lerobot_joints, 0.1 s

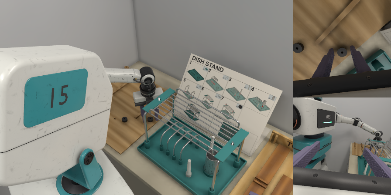R joints 28 54 -3 92 -31 106 -63, 340 -246 326, -34 94 -7, 94 34 -2, 128. L joints 84 56 -99 79 -91 76 89, 512 390 23, 0 0 -100, 91 -41 0, 47. Torso joints 372. Base. Camera 29 -368 990, 39 62 -68, 81 -58 -7
{"right_j1.pos": 27.7, "right_j2.pos": 53.8, "right_j3.pos": -3.4, "right_j4.pos": 92.0, "right_j5.pos": -31.0, "right_j6.pos": 106.0, "right_j7.pos": -62.7, "right_grip.pos": 100, "left_j1.pos": 84.4, "left_j2.pos": 56.3, "left_j3.pos": -99.1, "left_j4.pos": 79.5, "left_j5.pos": -90.6, "left_j6.pos": 75.9, "left_j7.pos": 89.5, "left_grip.pos": 36, "t1.pos": 372.0, "forward.pos": 0.0, "left.pos": 0.0, "turn_left.pos": 0.0}

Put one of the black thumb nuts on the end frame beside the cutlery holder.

{"right_j1.pos": 27.7, "right_j2.pos": 53.8, "right_j3.pos": -3.4, "right_j4.pos": 92.0, "right_j5.pos": -31.0, "right_j6.pos": 106.0, "right_j7.pos": -62.7, "right_grip.pos": 100, "left_j1.pos": 84.4, "left_j2.pos": 56.3, "left_j3.pos": -99.1, "left_j4.pos": 79.5, "left_j5.pos": -90.6, "left_j6.pos": 75.9, "left_j7.pos": 89.4, "left_grip.pos": 0, "t1.pos": 372.0, "forward.pos": 0.0, "left.pos": 0.0, "turn_left.pos": 0.0}
